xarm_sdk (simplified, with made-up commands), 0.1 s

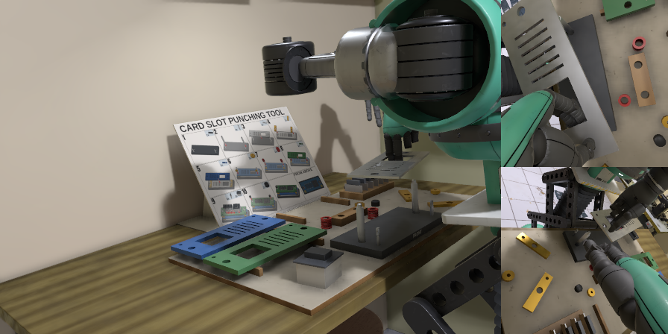R 476 -389 1005, -1 0 -100, -65 76 1, 30, tips 56 104 74, 27 143 97, 5 153 102, -18 142 101, -40 123 85. L 324 -177 977, 23 -53 -81, 36 -73 58, 10, tips 17 -44 121, 23 -70 125, 6 -67 124, -10 -43 56, -22 -42 51. Base. Camera -255 831 1178, 72 -67 -18, -69 -72 -9
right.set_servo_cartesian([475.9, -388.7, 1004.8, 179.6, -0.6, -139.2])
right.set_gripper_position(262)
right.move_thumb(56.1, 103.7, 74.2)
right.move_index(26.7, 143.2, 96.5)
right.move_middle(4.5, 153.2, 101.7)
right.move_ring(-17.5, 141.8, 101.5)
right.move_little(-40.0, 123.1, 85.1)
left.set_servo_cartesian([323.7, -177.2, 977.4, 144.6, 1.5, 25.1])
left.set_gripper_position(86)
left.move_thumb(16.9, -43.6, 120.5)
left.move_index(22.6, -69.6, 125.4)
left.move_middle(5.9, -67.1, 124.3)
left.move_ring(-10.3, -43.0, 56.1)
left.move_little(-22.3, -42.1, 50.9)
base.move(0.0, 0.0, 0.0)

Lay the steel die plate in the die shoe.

right.set_servo_cartesian([475.2, -388.6, 1004.3, 179.6, -0.7, -139.2])
right.set_gripper_position(267)
right.move_thumb(55.9, 103.7, 74.2)
right.move_index(26.8, 143.2, 96.5)
right.move_ring(-17.2, 144.6, 97.7)
right.move_little(-39.4, 122.8, 85.4)
left.set_servo_cartesian([309.9, -177.2, 966.2, 146.4, 1.7, 18.2])
left.set_gripper_position(0)
left.move_thumb(19.8, -52.8, 117.1)
left.move_index(21.5, -54.1, 121.1)
left.move_middle(5.7, -60.0, 121.1)
left.move_ring(-10.5, -42.8, 56.4)
left.move_little(-21.9, -42.1, 50.8)
